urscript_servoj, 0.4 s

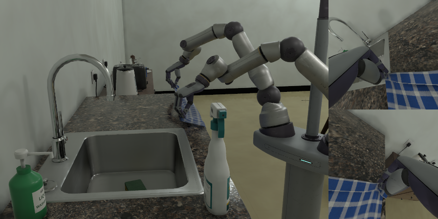R joints 70 10 86 14 31 -31, 185 -771 971, 2 -1 -100, 63 -78 1, 0, tips 16 40 136, 22 52 137, 6 53 138, -12 53 134. L joints -56 57 82 -70 40 89, 503 -286 971, 15 -5 -99, -95 27 -16, 0, tips 14 -44 136, 23 -55 138, 5 -52 135, -12 -53 133. Camera 1336 767 1387, -55 -78 -28, -81 58 -3
servoj([1.2183, 0.1661, 1.4926, 0.2356, 0.5488, -0.5473]) # right
rq_move(255) # right
set_thumb([0.016, 0.040, 0.136]) # right
set_index([0.022, 0.052, 0.137]) # right
set_middle([0.006, 0.053, 0.138]) # right
set_ring([-0.012, 0.053, 0.134]) # right
servoj([-0.9841, 0.9904, 1.4337, -1.2264, 0.6967, 1.5505]) # left
rq_move(255) # left
set_thumb([0.014, -0.044, 0.136]) # left
set_index([0.023, -0.055, 0.138]) # left
set_middle([0.005, -0.052, 0.135]) # left
set_ring([-0.012, -0.053, 0.133]) # left

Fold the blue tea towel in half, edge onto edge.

servoj([1.1134, 0.3352, 1.2713, 0.1873, 0.5003, -0.4768]) # right
set_thumb([0.021, 0.074, 0.119]) # right
set_index([0.020, 0.031, 0.126]) # right
set_middle([0.005, 0.041, 0.131]) # right
set_ring([-0.012, 0.054, 0.134]) # right
servoj([-0.8903, 1.1849, 1.2033, -1.6594, 0.6082, 1.8444]) # left
set_thumb([0.021, -0.078, 0.118]) # left
set_index([0.021, -0.031, 0.126]) # left
set_middle([0.005, -0.047, 0.132]) # left
set_ring([-0.012, -0.052, 0.133]) # left
